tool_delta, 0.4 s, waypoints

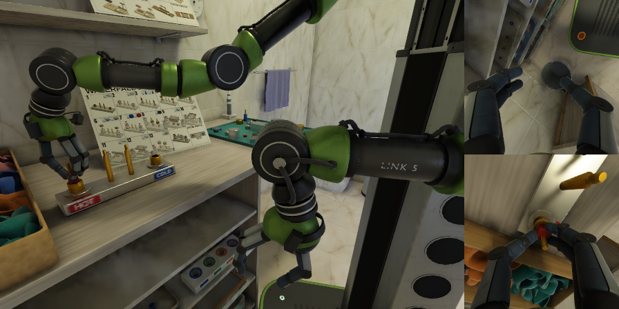R -395 225 481, 9 100 1, 99 -8 -13, 10, tips 0 -14 145, 12 14 146, -12 13 146. L 47 342 294, -36 93 9, 90 37 -21, 60, tips 0 39 145, 12 -38 146, -12 -38 146. Base. Camera 314, -1 36 93, 100 2 0

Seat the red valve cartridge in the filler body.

R500500511501500500490t500514494i500490496m500488495 L500500500500500500501t500500500i500499500m500499500 B500500500
